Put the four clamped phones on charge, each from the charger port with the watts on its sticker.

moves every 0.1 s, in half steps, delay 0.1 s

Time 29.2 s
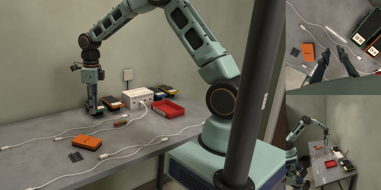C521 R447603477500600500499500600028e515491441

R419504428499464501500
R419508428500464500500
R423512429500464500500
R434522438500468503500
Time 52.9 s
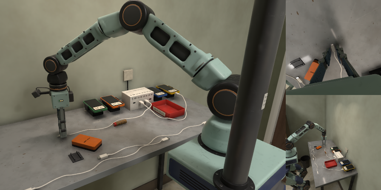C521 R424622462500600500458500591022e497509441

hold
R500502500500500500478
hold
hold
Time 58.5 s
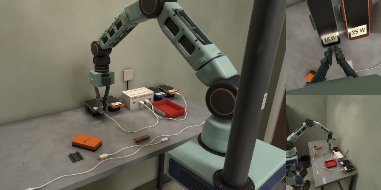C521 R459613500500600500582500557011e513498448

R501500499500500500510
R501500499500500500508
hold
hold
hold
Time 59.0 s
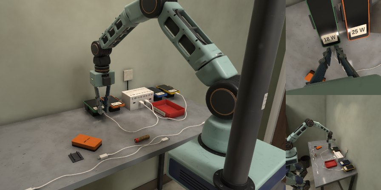C521 R459613500500600500582500557019e513498448

hold
R503486497500502500500
R504470493500506500514
R512458486500518500500
R521458478500530500500
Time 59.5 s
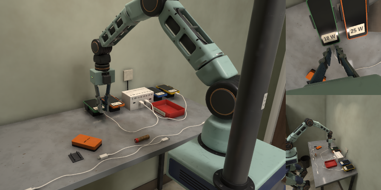C521 R460610500500600500583500556020e514496447

R528466471500536500500
R535476467500538500500
R538486462499538499500
R541494462499538499500
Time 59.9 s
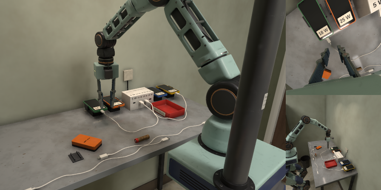C521 R466602493499600501595500530033e519486438

R541500462499538499500
R542504463500536500500
R541504462500536500500
R541502462499538499500
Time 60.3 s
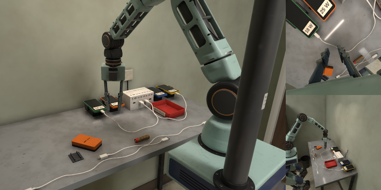C521 R474602485500600501600500505033e523482432

R542502463499538499500
R542504463500538500500
R542504460500538500500
R542504460499536499500
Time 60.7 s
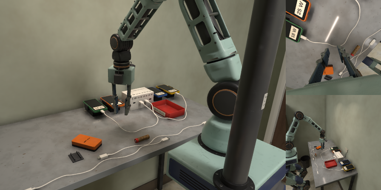C521 R484603476500600501596501473033e529476424

R542502460499536499500
R541502462499538501500
R541504462499538501500
R541508465499538499500
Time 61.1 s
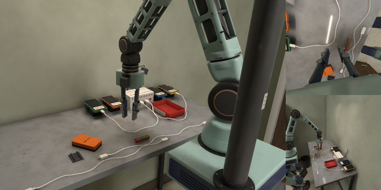C521 R492604468499600500587501451033e534473420

R542514463499536499500
R539518466500536500500
R531522471500532500500
R522526480499528499500
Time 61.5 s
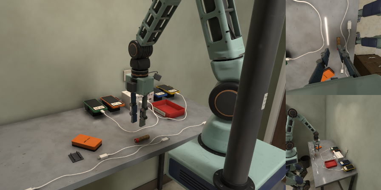C521 R501607461499600500570501428033e539471416

R513522488499520499500
R507514493500512500500
R504508496
hold
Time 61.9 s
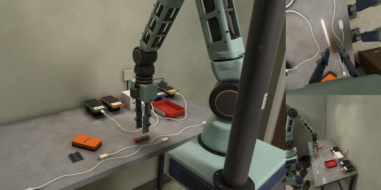C521 R505611457500600500557500418033e537471416

hold
hold
hold
R500518500500500500497
R500536500
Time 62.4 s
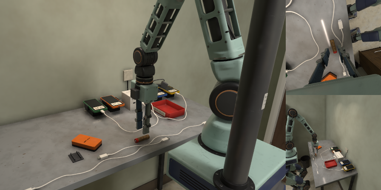C521 R505611457500600500557500418033e537471416

R501544501
R501540501
R500530500500500500500
R500520500
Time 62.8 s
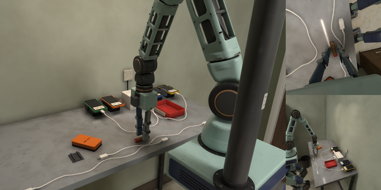C521 R505620457500600500557500418030e530474421

hold
hold
hold
R500500500500500500482
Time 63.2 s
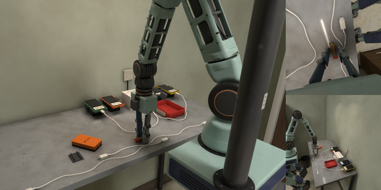C521 R505622457500600500557500418030e529476422

hold
hold
hold
hold
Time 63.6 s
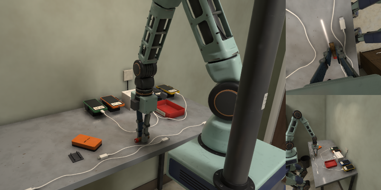C521 R505622457500600500557500418017e529476422

hold
R500500500500500500495
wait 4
R497480503
R493460510
R478450535500498500500
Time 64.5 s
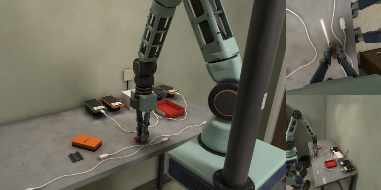C521 R504620458500600500557500418017e530475421

R460452562
R446470583499498499500
R440492591
R442506587
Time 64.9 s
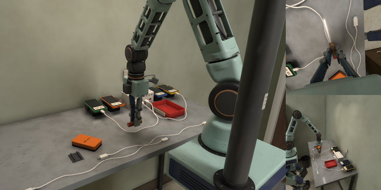C521 R495611472501600499558499419017e529475422

R446510580501498501500
R457520568
R467532550
R479538530
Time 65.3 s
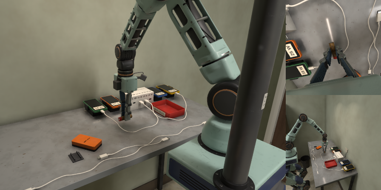C521 R485615488501600499559499419017e519484433

R491536514
R497528506501498501500
R499518501
hold
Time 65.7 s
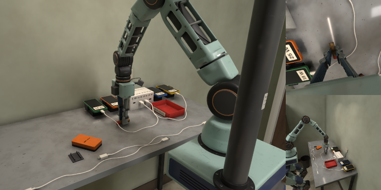C521 R483622491500600499560499420017e514490438

hold
hold
R500500500500500500510
hold
hold
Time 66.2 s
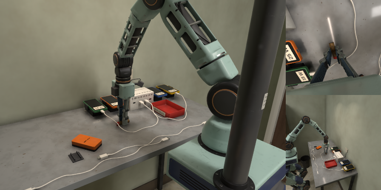C521 R483622491500600500560500420018e514490438

hold
hold
hold
hold
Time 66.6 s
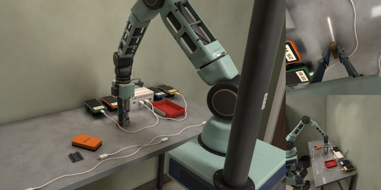C521 R483622491500600500560500420027e514490438

B499499500
B498498500
B496498500
B495497500
B494496500
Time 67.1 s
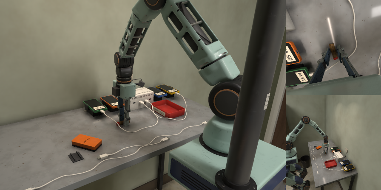C521 R484622491500600500560500420027e515490438

B494495500
B493494500
B492494500
B491494500
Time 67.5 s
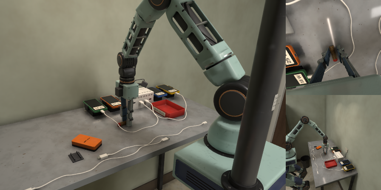C521 R488622490500600500560500420027e518490437

B492494500
B492494500
B492494500
B493495500
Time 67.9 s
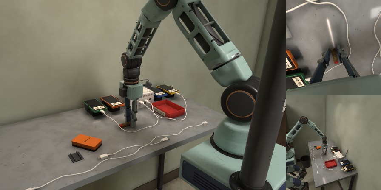C521 R492622489500600500560500420027e523490436

B494495500
B494496500
B495496500
B496497500
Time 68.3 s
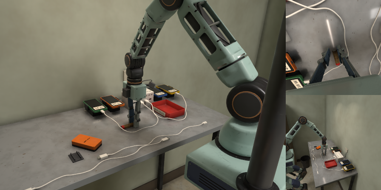C521 R495622488500600500560500420027e526490435

B497498500
hold
hold
hold
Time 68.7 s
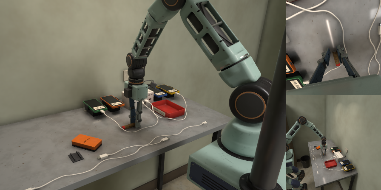C521 R496622488500600500560500420027e528490435

R500484500
R501464499500500500505
R509436492500502500500
R520424481
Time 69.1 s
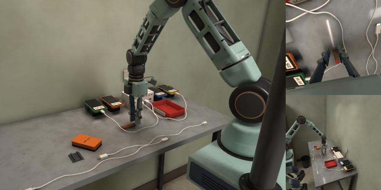C521 R497617488500600500560500420032e529488434

R540434460500502500500
R560460441
R570482432500502500500
R573494429
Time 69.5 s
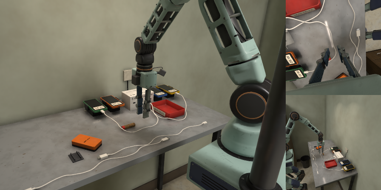C521 R507605478499600500559500419032e540478424

R573502429499502499500
R570510432
R559522443499502499500
R543530458
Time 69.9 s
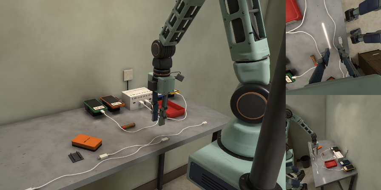C521 R522606463499600500557501418032e553471415

R525530474
R513522488
R506512495
R501504499
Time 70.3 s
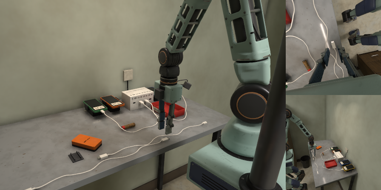C521 R527612458500600500557500418032e554470414

hold
hold
hold
R500518500500500500494
R500536500
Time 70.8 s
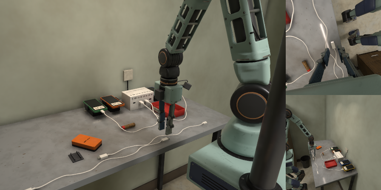C521 R527613458500600500557500418030e552471415

R500544500
R499540499
R500530500
R500520500
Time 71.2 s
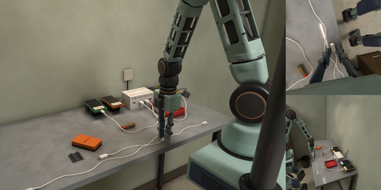C521 R527621458500600500557500418026e547474420

hold
hold
R500502500501500499474
hold
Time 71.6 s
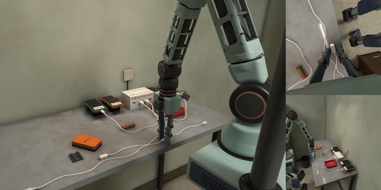C521 R527623458500600500557500418026e545475422

hold
hold
hold
hold
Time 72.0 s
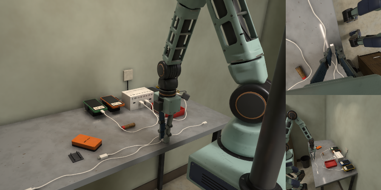C521 R527623458501600500557500418015e545475421

hold
hold
R500486503500496500500
R500468506500492500500
R500450511500482500500
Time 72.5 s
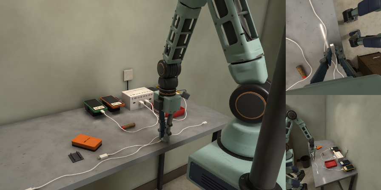C521 R527621458500600500559500419015e546475421

R499440520500470500500
R499440534500464500500
R500450547500464500500
R496466561499462499500
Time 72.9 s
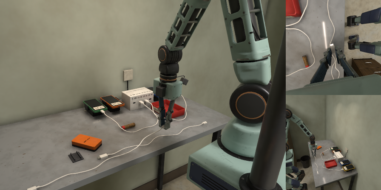C521 R527609464500600500575501434015e554471416

R496480569499462499500
R499494572500464500500
R499498572503462500500
R497500573503462500500
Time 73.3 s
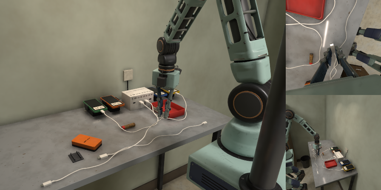C521 R526605478500600499590500457015e553472421

R497500573500462500500
R498500571500464500500
R498498571503464500500
R498498571503464500500
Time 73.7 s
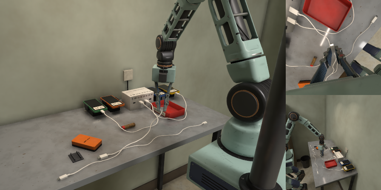C521 R526605494500600499599500484015e550477431

R499498575500462500500
R497500573500462500500
R499500572501464501500
R498500571501464501500
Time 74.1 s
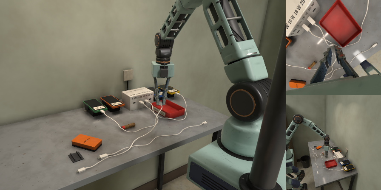C521 R525604510500600499599500513015e549483442

R497500573503464500500
R495506568501464499500
R494512563500466500500
R491520555501470501500
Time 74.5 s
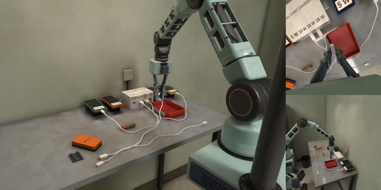C521 R525605525500600499592500539015e549490452

R489526543501474501500
R488526531503478500500
R489526521501484499500
R491520511
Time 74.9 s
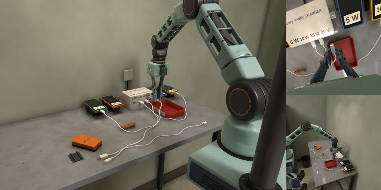C521 R522610534500600500583500555015e548498461

R493512507501498501500
R496506504
hold
hold
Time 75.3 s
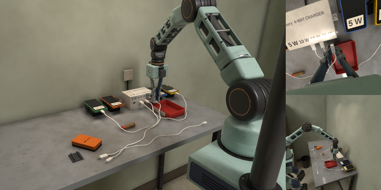C521 R521613535500600500582500557015e547501463

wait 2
R498502504
R495504510500498500500
R490504515
R487502518
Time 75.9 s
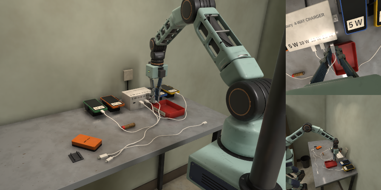C521 R520613537500600500582500558015e547502463

R490502515
R492500512
R493500510
R491500511
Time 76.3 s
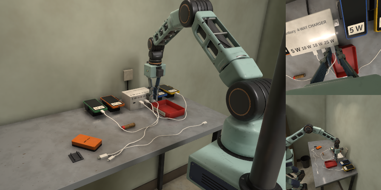C521 R518613540500600500582500558015e546505466

R490500515
R487500518
R485500522
R484500523
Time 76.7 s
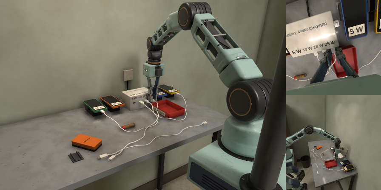C521 R518613540501600498582500558015e545508467

hold
hold
R496502507
R501502499
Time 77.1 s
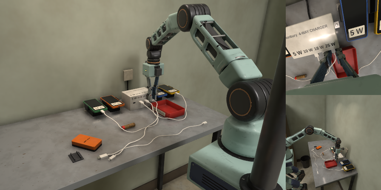C521 R517613541501600498582500557015e545509468

R503500497
hold
hold
R501500499499500499510
R501500499499500499506
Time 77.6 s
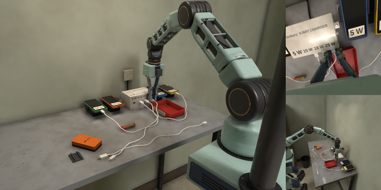C521 R517613541500600500582500558015e545506466

R501500499500500500500
hold
hold
hold
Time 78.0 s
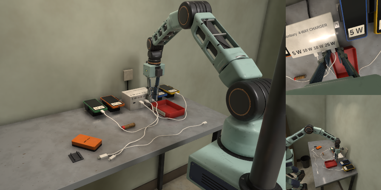C521 R518613541500600500582500558021e545506466

hold
hold
R502482496500498500500
R503464489500494500500
R500448467500482500500
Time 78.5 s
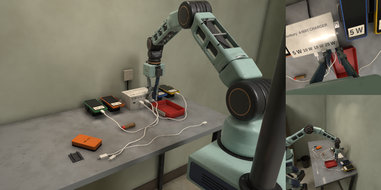C521 R518611540500600500581500559021e546504465

R492448445500470500500
R479462424500462500500
R469484414499460499500
R465498410499462499500
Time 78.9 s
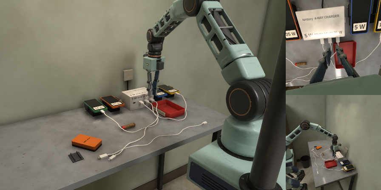C521 R515602527500600501566500575021e548492455

R466502411499462499500
R466502411499462499500
R465502410499462499500
R465502410499462501500
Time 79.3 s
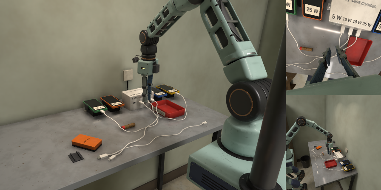C521 R508602510500600501545499589021e548486447

R465502410499462501500
R466502411499464499500
R465502410499462499500
R466502411499462501500
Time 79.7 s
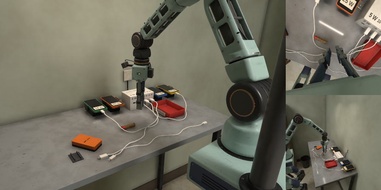C521 R501603491500600500518500598021e548481438

R465502410499462501500
R465502410499462499500
R465502412499464499500
R466504411499464501500
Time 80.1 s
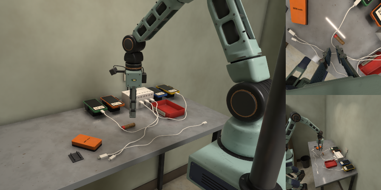C521 R492603469500600500485500599021e547477430

R465502410499462501500
R465502410500462500500
R465504410499462499500
R466502411499462499500
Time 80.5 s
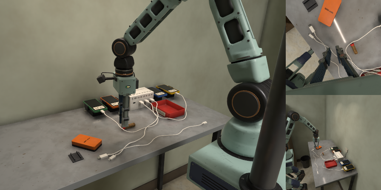C521 R486604452500600501461499592021e546476425

R466502411499462501500
R466506408499462501500
R468512413500464500500
R471524425499466499500
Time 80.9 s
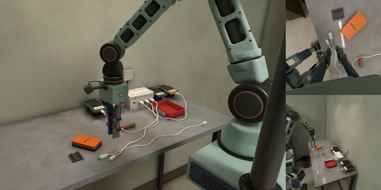C521 R477605430500600500434500575021e541477420

R478534444499472501500
R487532466499480501500
R494522481499488501500
R497512494
